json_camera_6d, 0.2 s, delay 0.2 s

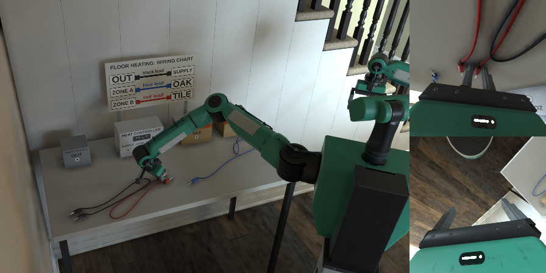R 676 -117 1733, -6 83 56, -96 -21 20, 110. L -206 184 1863, 24 50 83, -80 -37 46, 21. Base. Camera 1226, 6 -83 -56
{"right": {"position": [0.676, -0.117, 1.733], "rotation": [-0.280, 0.522, -0.805, -0.958, -0.205, 0.200], "gripper": 0.110}, "left": {"position": [-0.206, 0.184, 1.863], "rotation": [-0.541, 0.780, -0.314, -0.805, -0.371, 0.463], "gripper": 0.021}, "base": [0.000, 0.000, 0.000]}

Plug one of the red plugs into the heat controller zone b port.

{"right": {"position": [0.676, -0.117, 1.733], "rotation": [-0.280, 0.523, -0.805, -0.958, -0.206, 0.200], "gripper": 0.110}, "left": {"position": [-0.206, 0.180, 1.861], "rotation": [-0.540, 0.780, -0.315, -0.805, -0.371, 0.462], "gripper": 0.000}, "base": [0.000, 0.000, 0.000]}
